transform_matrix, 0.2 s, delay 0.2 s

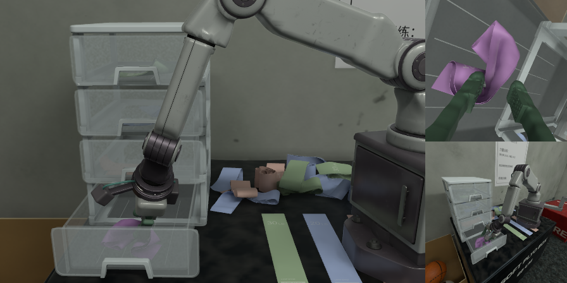R 469 -146 661, 12 -55 -82, -11 -83 54, 30. Camera 521 572 1027, -24 -93 -29, -97 25 0
matrix: 0.987 -0.106 0.123 0.469 -0.020 -0.832 -0.554 -0.146 0.161 0.544 -0.823 0.661; gripper: 0.030

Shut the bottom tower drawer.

matrix: 0.987 -0.105 0.122 0.465 -0.020 -0.832 -0.554 -0.114 0.160 0.544 -0.823 0.717
